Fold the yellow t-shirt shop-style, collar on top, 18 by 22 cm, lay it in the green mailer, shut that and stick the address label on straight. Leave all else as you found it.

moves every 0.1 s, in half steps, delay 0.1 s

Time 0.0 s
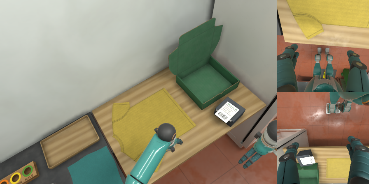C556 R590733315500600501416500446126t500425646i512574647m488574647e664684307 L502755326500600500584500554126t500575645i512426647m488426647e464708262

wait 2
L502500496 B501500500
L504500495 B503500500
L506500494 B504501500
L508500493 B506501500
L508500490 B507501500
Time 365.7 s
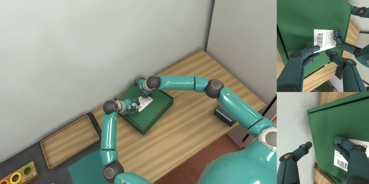C556 R466770431460582542556558441057t500462646i512536647m488536647e562728393 L461768399544579542557439555014t500516645i512485646m488485647e439742302

R539494460 L497484490
R549502454 L497484490
R544506457 L494482490
R524514474499500498500 L494482490500496500500
R508518490 L493482485502492499500
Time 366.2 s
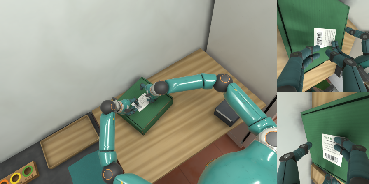C556 R475771421460581542556558441058t500462646i512537647m488537647e573726399 L460763396544579543556439555014t500516645i512485646m488485647e438740299

R501514497 L492482479502486499500
R500504500 L492482472502484499500
R498494501 L492480463502482499500
R492486495 L489480455503482498500
R469488472 L489478448503482498500
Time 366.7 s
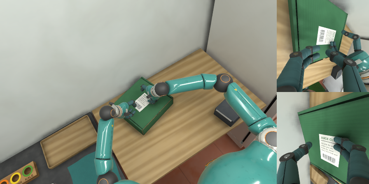C556 R475771420460582542556557441057t500462646i512537647m488537647e572726399 L457758388538577551547437562014t500516645i512485646m488485647e433738287

R451498455 L489478439501482497500
R465508465 L487476433501482497500
R488516488 L488476430502484499500
L488474426502484499500
L486472422503482498500
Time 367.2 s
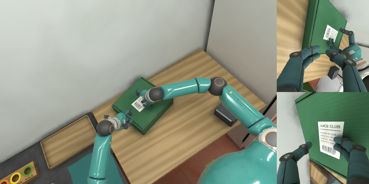C556 R468772414460582542556558441057t500462646i512536646m488536646e565727395 L454752370529576558535435567014t500516645i512485646m488485647e429732265

R500494500 L482472417502482499500
R496486505 L484474416501484497500
R480486524 L487476424501486497500
R466498537 L488478435502488499500
R473510526 L491484454500492500500
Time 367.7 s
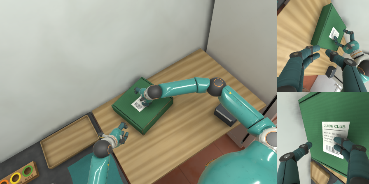C556 R464770418460582541556557441057t500462646i512537647m488537647e562727393 L449745349521574564523433570014t500516645i512485646m488485647e436718239

R491516508 L495492473500494500500
L498496489
R501504502
hold
hold
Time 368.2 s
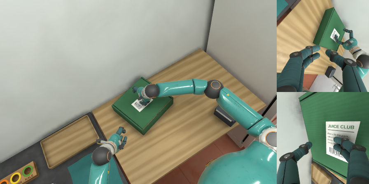C556 R463772419460582541556557441057t500462646i512536646m488536646e561728392 L449744345519574564521433571014t500516645i512485646m488485647e439713234

hold
R502496503i500502500
R501488509
R484486524503500501500
R467494534
R473508526i500499500
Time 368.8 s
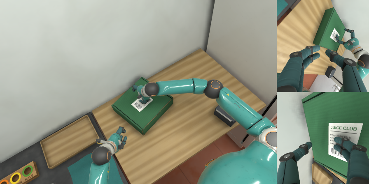C556 R461770423460582542556558441058t500462646i512537646m488537647e557728389 L449744346519574564521433571014t500516645i512485646m488485647e439713234

R489516509
R499512503
hold
R500496500i500501500
R495488496
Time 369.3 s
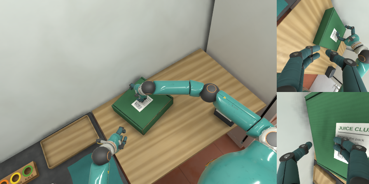C556 R459772425460581542556558441056t500462646i512536646m488536646e555729388 L449744345519574564521433571014t500516645i512485646m488485647e439713234

R473488474
R453496454
R461508463
R486516488
R501512502
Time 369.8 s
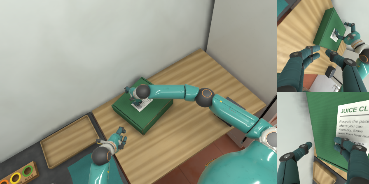C556 R451771418461582542557558441057t500462646i512537646m488537647e548729380 L448744345519574564521433571014t500516645i512485646m488485647e439713234

hold
R501496502i500501501
R503488498
R519488481
R535496465
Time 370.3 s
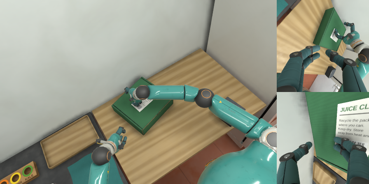C556 R452770417460581542556558441058t500462646i512537647m488537647e550727383 L449744345519574564521433571014t500516645i512485646m488485647e439713234

R528510473
R511518491
R502514499
R500506500i500501500
R498496501
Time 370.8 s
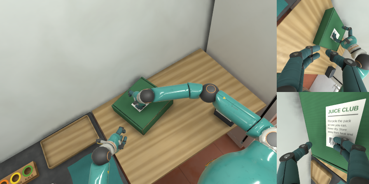C556 R457772413460581543556558441056t500462646i512535647m488536646e555728387 L449744345519574564521433571014t500516645i512485646m488485647e439713234

R502488499
R519488481e518484515
R535496465e532486525
R527510472e522492517
R510516489e509502506
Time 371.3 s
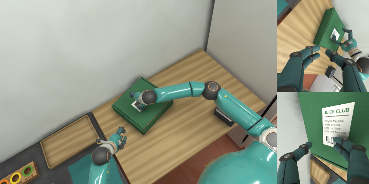C556 R461770408460581543556558441057t500462646i512537647m488537647e559725390 L449744345519574564521433571014t500516645i512485646m488485647e439713234

R499516498
hold
R498506501
hold
hold
R500490500t500492500i500511501m500511501 L499500498t500509500i500492500m500492500
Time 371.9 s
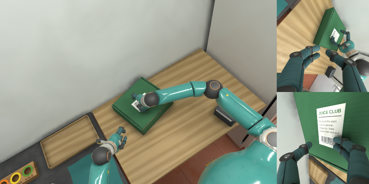C556 R462772408460581542556558441056t500462646i512535646m488536646e559726390 L449744345519574564521433571014t500516645i512485646m488485647e439713234

R503476498499500498500t500484500i500523500m500522500 L499500498500502500500t500517500i500483500m500483500
R509466495t500477500i500528499m500528499 L500498496t500524500i500476500m500476500
R514466492t500475500i500525499m500525499 L499498494t500526500i500474500m500474500
R519466489t500480500i500515500m500516500 L500498493t500527500i500473500m500473500
R524468485t500489500i500510500m500510500 L501498490t500528500i500474500m500473500
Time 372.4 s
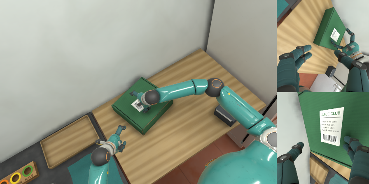C556 R465764406461582542557558441121t500431646i512569647m488569647e561721391 L448743344520574564522433571078t500548646i512453647m488454647e440712233

R529470482t500494500 L500496488t500527499i500473499m500473499
R532472480t500496499 L499496487t500515500i500481499
R537474475t500498499 L501496486t500507500m500490499
R540476473 L501494483t500504499i500497500
R543478474 L501492483t500502499
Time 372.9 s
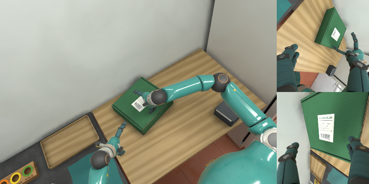C556 R474757400460582542556558441126t500425645i512574647m488574647e568716395 L449742340520574564522433571126t500574646i512426646m488426646e444707229

R546482472 L500494481
R548484471 L500494481
R549486468 L500492481
R551488469 L501492478
R551492469 L500492477
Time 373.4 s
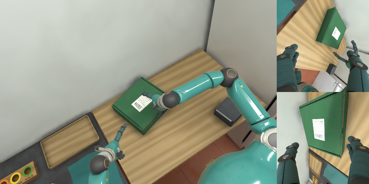C556 R486752391460582542556558441126t500425645i512574647m488574647e577713398 L449740335520574564522433571126t500575645i512426647m488426646e449703224

R553494468 L501494478
R552496466 L499494479
R551498469e525484503 L499494479
R551500469 L501492478
R548502471 L502492480
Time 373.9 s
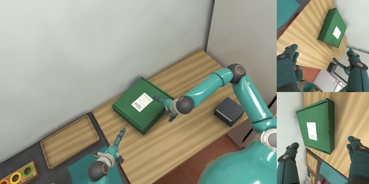C556 R500751383460582542556558441126t500425645i512574647m488574647e585710400 L449738329520574564522433571126t500575645i512426647m488426646e454700219

R545502470 L500494481
R543500471 L499496482
R541500475 L499494482
R538500477 L500494484
R534500479 L501494486
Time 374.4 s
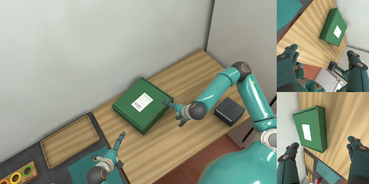C556 R512751375460582542556558441126t500425645i512574647m488574647e590708401 L449737325520574564522433571126t500575645i512426647m488426646e458699215

R531500481501500497500 L500496488
R525502483 L501498490
R519502486 L500498493
R515500491500500500500 L500498493
R511500495 L500498496
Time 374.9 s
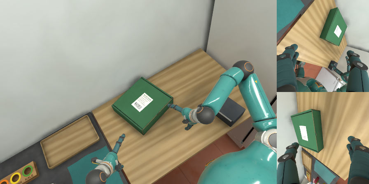C556 R518751371461582542557558441126t500425645i512574647m488574647e591707401 L449736322520574564522433571126t500575645i512426647m488426646e461698214

R507500496
L500500500
hold
hold
hold
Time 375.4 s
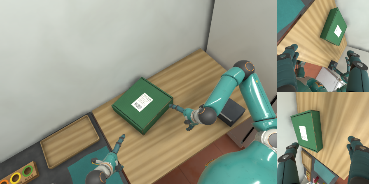C556 R519751370461582542557558441126t500425645i512574647m488574647e592707401 L449736322520574564522433571126t500575645i512426647m488426646e461698213

hold
hold
hold
hold
hold
